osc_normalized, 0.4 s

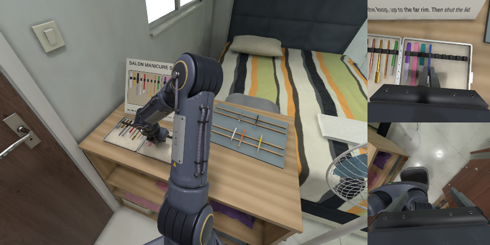R 240 -259 322, 0 0 -100, 0 -100 0, 110. L 105 612 25, 27 28 -92, 72 -69 0, 5. Base. Head 67 44. Camera 2 77 660, 28 66 -70, 92 -39 0

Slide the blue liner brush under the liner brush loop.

[0.000, 0.000, 0.000, 0.000, 0.000, 0.000, -1.00, 0.000, 0.000, 0.000, 0.000, 0.000, 0.000, 1.00, 0.000, 0.000, 0.000, 0.000, 0.000]
